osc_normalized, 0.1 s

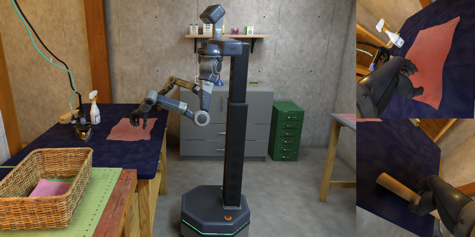R 441 -442 879, 0 0 -100, 100 4 0, 32, tips 15 21 125, 21 68 126, 4 67 126, -12 69 122, -28 71 109. L 495 209 933, 5 -5 -100, -71 70 -7, 47, tips 15 -16 124, 22 -78 125, 3 -78 125, -13 -78 122, -27 -81 109. Base. Camera 215 1794 1511, 3 -95 -32, -100 -3 0

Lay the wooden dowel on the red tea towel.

[0.000, 0.000, 0.000, 0.000, 0.000, 0.000, 0.68, 0.000, 0.010, 0.000, 0.000, -0.011, 0.000, 0.000, 0.000, 0.000, 0.000, -0.010, 0.000, 0.000, -0.010, 0.000, 0.000, 0.000, 0.000, 0.000, 0.000, 0.000, 0.02, 0.000, 0.000, 0.000, 0.000, 0.000, 0.000, 0.000, 0.000, 0.000, 0.000, 0.000, 0.000, 0.000, 0.000, 0.000, 0.000, 0.000, 0.000]
